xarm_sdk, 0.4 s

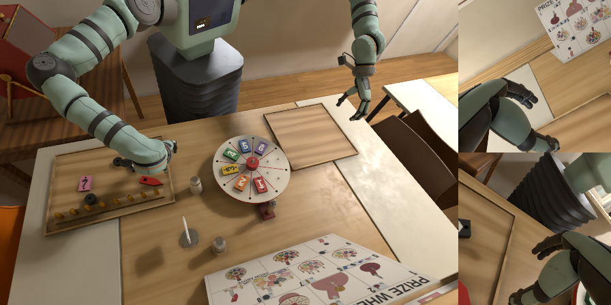R 372 -369 81, 1 1 -100, -69 72 0, 65, tips 12 1 105, 18 78 106, 3 78 106. L 623 192 192, -7 -29 -96, -97 25 -1, 58, tips 13 -4 105, 18 -75 105, 4 -75 105. Base. Camera 765 -479 706, -40 39 -83, 62 78 7
right.set_servo_cartesian([372.0, -369.2, 81.0, -180.0, 0.7, -136.3])
right.set_gripper_position(682)
right.move_thumb(12.3, 1.2, 104.8)
right.move_index(17.8, 78.4, 105.8)
right.move_middle(3.2, 78.4, 105.6)
left.set_servo_cartesian([622.5, 192.2, 191.9, -179.5, -17.1, -104.8])
left.set_gripper_position(615)
left.move_thumb(12.8, -3.8, 104.5)
left.move_index(17.6, -74.7, 105.2)
left.move_middle(3.7, -74.6, 105.4)
base.move(0.0, 0.0, 0.0)

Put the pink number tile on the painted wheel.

right.set_servo_cartesian([324.1, -470.3, 68.5, -180.1, 0.1, -128.4])
right.set_gripper_position(684)
right.move_thumb(12.5, 0.8, 104.8)
right.move_index(17.8, 78.6, 105.8)
right.move_middle(3.2, 78.2, 105.5)
left.set_gripper_position(617)
left.move_thumb(12.8, -3.8, 104.6)
left.move_index(17.6, -75.0, 105.3)
left.move_middle(3.7, -74.5, 105.4)
